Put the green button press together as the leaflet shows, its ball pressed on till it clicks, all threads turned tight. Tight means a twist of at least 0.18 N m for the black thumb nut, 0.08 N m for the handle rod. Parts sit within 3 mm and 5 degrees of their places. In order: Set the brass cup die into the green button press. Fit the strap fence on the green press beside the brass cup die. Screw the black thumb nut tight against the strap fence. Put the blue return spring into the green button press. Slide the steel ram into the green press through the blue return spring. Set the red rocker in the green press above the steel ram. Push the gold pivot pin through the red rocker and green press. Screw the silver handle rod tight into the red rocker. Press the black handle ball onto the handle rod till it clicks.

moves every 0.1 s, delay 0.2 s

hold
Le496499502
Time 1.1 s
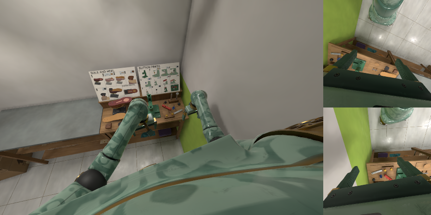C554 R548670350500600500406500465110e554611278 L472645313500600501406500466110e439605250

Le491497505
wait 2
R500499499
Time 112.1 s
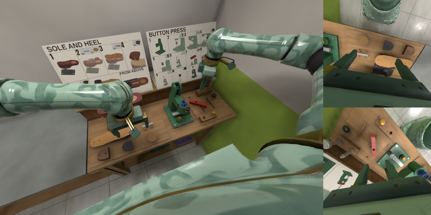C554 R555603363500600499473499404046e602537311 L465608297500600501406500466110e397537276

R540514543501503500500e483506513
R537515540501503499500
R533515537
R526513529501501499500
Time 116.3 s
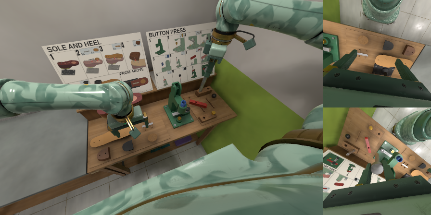C554 R541572343500600500459500409031e604522308 L465609297500600500406500466110e397538277

R461497476e475485515
R472500485
R485500493
R494499497
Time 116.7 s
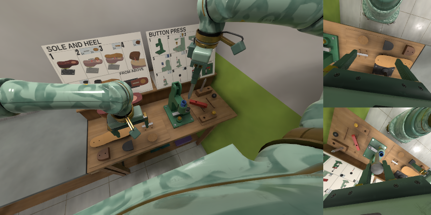C554 R525569331500600500458500409031e594516314 L465608297500600500406500466110e397537276

hold
hold
R500509499
R501519499
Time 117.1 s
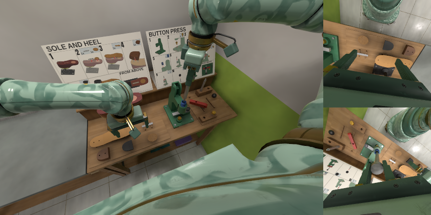C554 R522569330500600500458500409031e593516315 L465608297500600501406500466110e397537276

R501524499
R501525500501501500500
R500527499
R500529499500500500500
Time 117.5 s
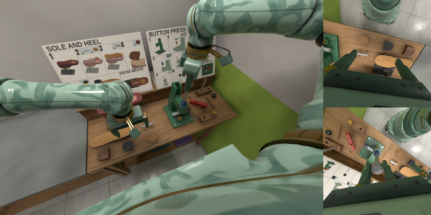C554 R523579330500600500458500409031e593520316 L465608297500600500406500466110e397537276

R500535499
R500540500
R500537499
R501528499
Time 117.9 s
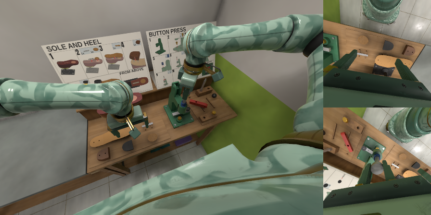C554 R522594330500600500458500409031e593528318 L465608297500600501406500466110e397537276

R501514499
R500504499
hold
hold
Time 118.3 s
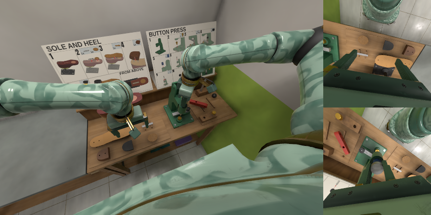C554 R523602330500600500458500409031e592532318 L465608297500600501406500466110e397537276

hold
R500500500
R500501500
R500502499
R500502499
hold
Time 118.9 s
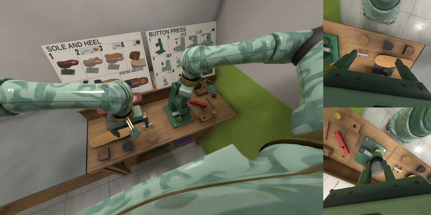C554 R523603330500600500458500409031e592533318 L465608297500600500406500466110e397537276

hold
hold
R500500499500500500510
hold
hold
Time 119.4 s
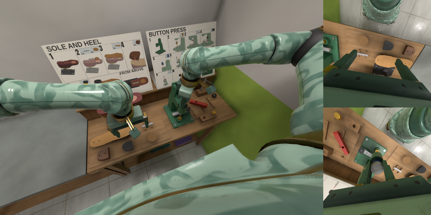C554 R523603330500600500458500409041e592533318 L465608297500600500406500466110e397537276

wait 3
R500488500
R502474501500500500493
R512463504501500499500
R525463509501500498500
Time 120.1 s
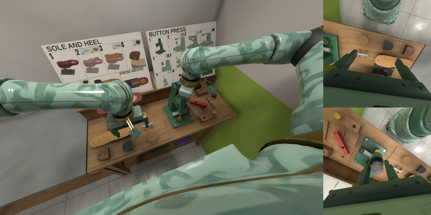C554 R523600330500600500458500409041e593531318 L465608297500600500406500466110e397537276

R538477517501501497500
R546497524501501495500
R542522527501501495500
R533541527502501495500
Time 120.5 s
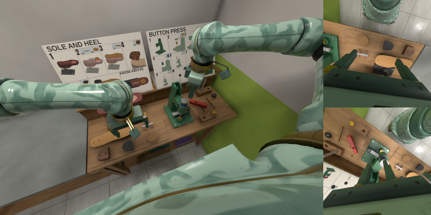C554 R534589335503600502457503410034e602528311 L465608297500600501406500466110e397537277

R526552527502501495500
R523554526502501495500
R521555526502500496500e493517506
R520555525503500496500e491517507
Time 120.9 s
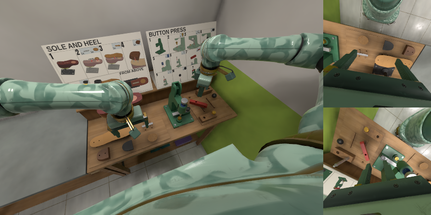C554 R547605346509600503456507410034e603536310 L465608297500600501406500466110e397537276

R519553523503500496500e488519508
R517550520502500496500e487520508
R512540514502500498500e488516507
R507530508502500499500e491513505
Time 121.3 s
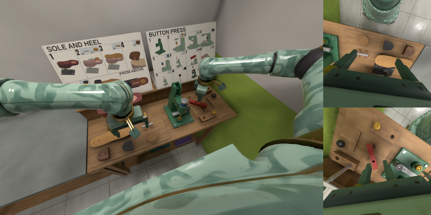C554 R555628356515599505456511411034e598544314 L465608297500600501406500466110e397537276

R503515503
R501505500
hold
hold
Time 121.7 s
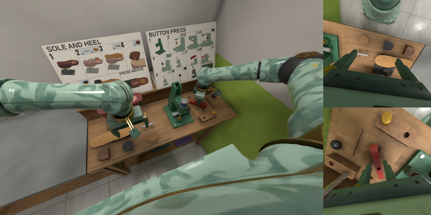C554 R558638360517598506456513411034e596547315 L465608297500600500406500466110e397537276

R500508501500501499500
R500516502
R500519502
R501516502
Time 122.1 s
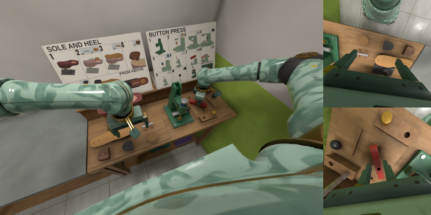C554 R558640360518598506456514411034e594549316 L465608297500600501406500466110e397537277

R501509501
hold
hold
R500499500500500500476
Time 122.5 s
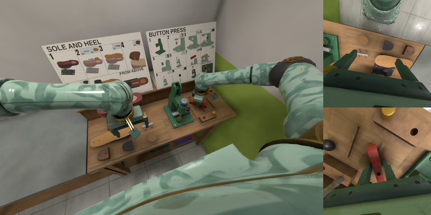C554 R558646361518598506456514411034e593551317 L465608297500600500406500466110e397537276

hold
hold
hold
hold
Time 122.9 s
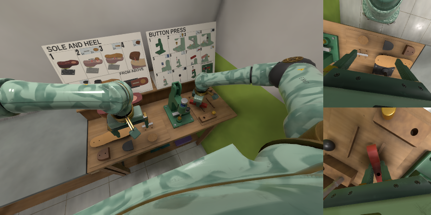C554 R558646361518598506456514411020e593551317 L465608297500600500406500466110e397537276

hold
R498489499500499500500
R495477497500496500500
R491466495499485501500
R488461492497473500500
R487459491497467500500
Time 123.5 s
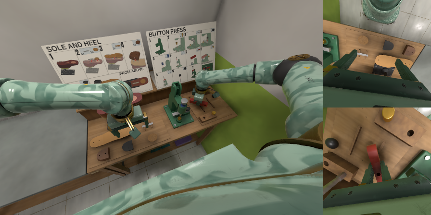C554 R556638359517598507464513408020e595548315 L465608297500600500406500466110e397537276

R486460491496465500500
R486461491496464500500
R486462491496463499500
R486462491497463500500
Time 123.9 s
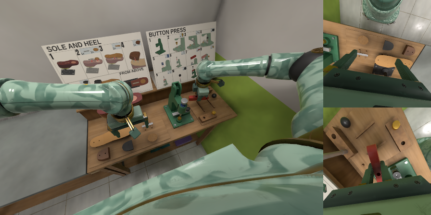C554 R551622356512599509512508401020e600542313 L465608297500600500406500466110e397537276

R486462490496464500500e503486498
R486461490496464500500e503485498
R486461490496464500500
R486461490497464500500
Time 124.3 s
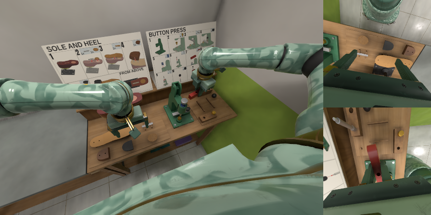C554 R545607352507599510560503420020e602536311 L465608297500600500406500466110e397537276

R486462490497464500500
R484463489496463500500
R482466489496463500500
R479471488497464499500
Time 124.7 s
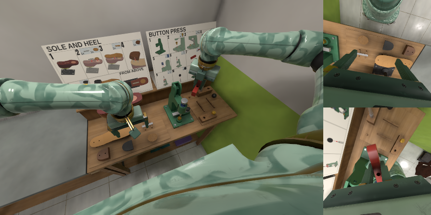C554 R539592348503600507592500460020e602532311 L465608297500600500406500466110e397537276

R475478486497464500500
R468491485496466500500
R464503484496470500500
R468508486498477500500
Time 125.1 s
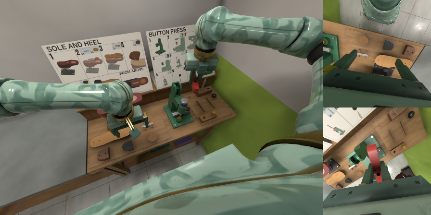C554 R529584343500600503599499510020e596530315 L465608297500600500406500466110e397537276

R476507490499485500500e483500510
R488504494499492501500
hold
R500499499
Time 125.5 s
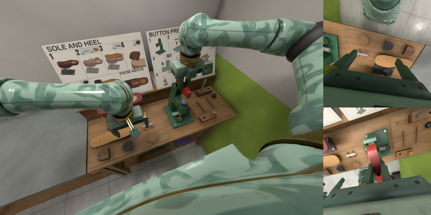C554 R519587339500600501594500534020e589531320 L465609297500600501406500466110e397537276

hold
hold
R500500499
R501502499501501499500
R501503500
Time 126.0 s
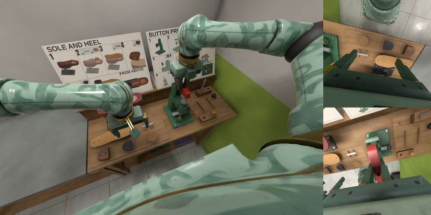C554 R519588339500600500594500534020e589531320 L465609297500600500406500466110e397537276

R500503500
R500504499
R500504499
R500503499
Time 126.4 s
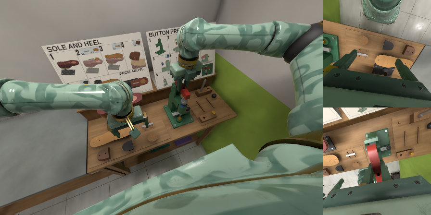C554 R519590339501600501594499534020e589532320 L465609297500600500406500466110e397537276

R500503499
R500504499
R500504499
R500503500
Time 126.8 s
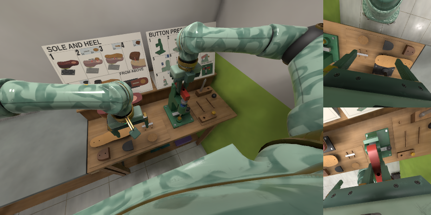C554 R519592339501600501594499534020e589534320 L465609297500600500406500466110e397537276

R500503500
R500504499
R500504499
R500504499
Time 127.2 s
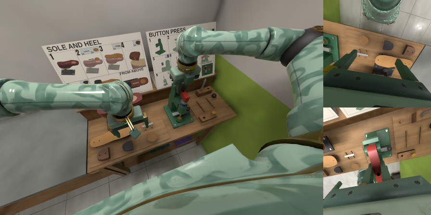C554 R519594339501600501594499534020e589535321 L465609297500600500406500466110e397537276

R500503500
hold
R500499499
hold
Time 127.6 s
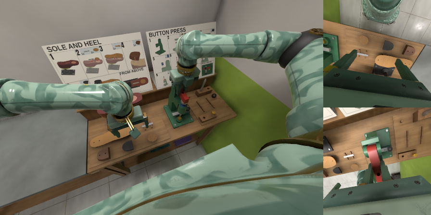C554 R519596339501600501594499534020e588536321 L465609297500600500406500466110e397537276

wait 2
R500498501
R499498502
R499498502
hold
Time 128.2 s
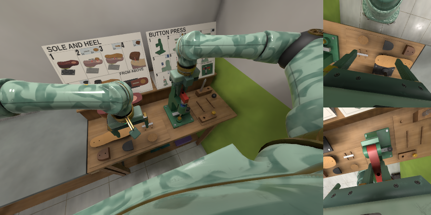C554 R519596340501600501594499534020e588536321 L465609297500600500406500466110e397537276

hold
R500500500500500500510
R500500500500500500509
hold
hold
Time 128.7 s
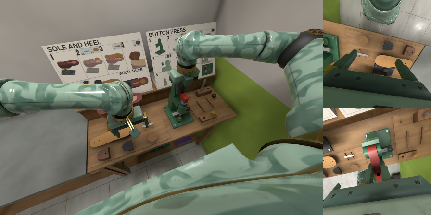C554 R519597340500600501594499534030e588536321 L465609297500600501406500466110e397537276

hold
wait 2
R500488500
R501474500
R502459499501501500500
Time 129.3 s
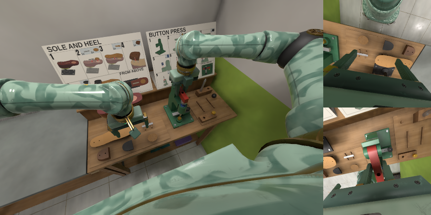C554 R519595340501600501594499534029e588535321 L465609297500600500406500466110e397537276

R507456499503504500507
R523478500509512499500
R540509501514519498500
R548532501517522497500
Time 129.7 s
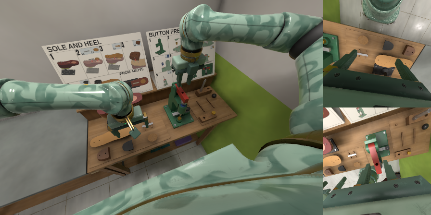C554 R523581340501600507596497526036e593528318 L465609297500600500406500466110e397537276

R547540501517522497500
R545542500516522497500
R545542500516522497500
R545542500516522497500
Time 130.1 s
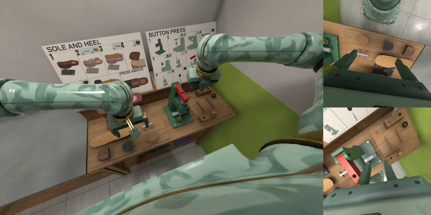C554 R542596341511595528599491493036e606536308 L465609297500600500406500466110e397537276

R545542500517521497500
R546542499517521497500
R545542499516521497500
R542541499515520497500
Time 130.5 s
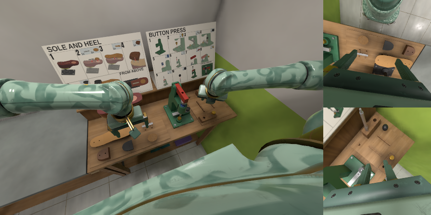C554 R561614340526586544592492461036e613543300 L465609297500600501406500466110e397537276

R537539499514518497500
R524532499511513498500e492513507
R512524499507508499500e490510510
R504513500503504499500
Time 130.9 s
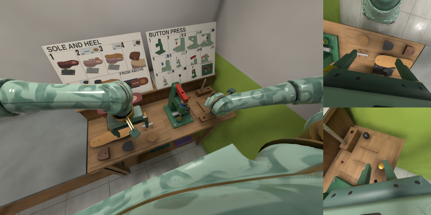C554 R576630340541576551579499439036e612548299 L465608297500600501406500466110e397537276

R501505500
R500500499500500500500
hold
hold
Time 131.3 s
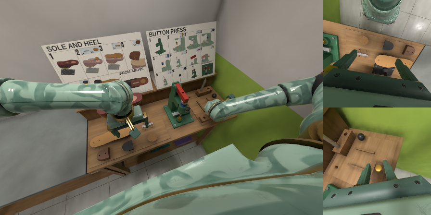C554 R577633340543574552577500436036e611550301 L465608297500600501406500466110e397537276

R499505500
R499509499
R500511499
R500510499
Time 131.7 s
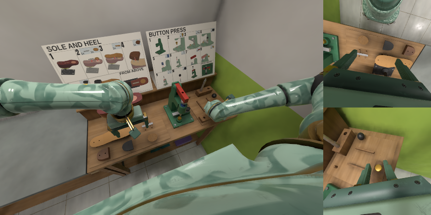C554 R577635340543574552577500436036e610551302 L465608297500600500406500466110e397537276

hold
hold
hold
R500500500500500500476
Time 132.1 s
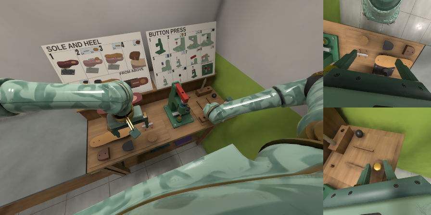C554 R577637340543574552577500436036e609552303 L465608297500600501406500466110e397537276

hold
hold
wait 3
R500488499
R499475500499500502500
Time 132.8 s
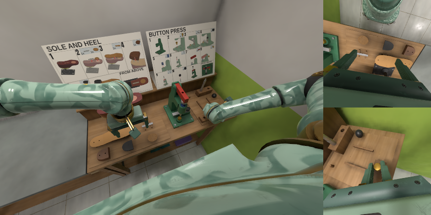C554 R577637340543574552577500436020e609552303 L465608297500600500406500466110e397537276

R492466504495502509500
R483465508491503517500
R475469512487504524500
R469474515484504530500
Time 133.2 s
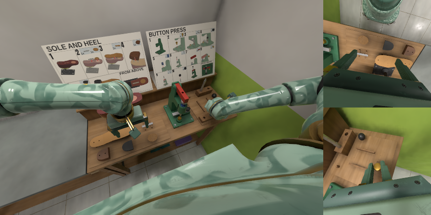C554 R574627341537580547576503435020e614545297 L465608297500600500406500466110e397537276

R466475517483505533500
R465474517483505534500
R465473516483505534500
R464472516483505533500
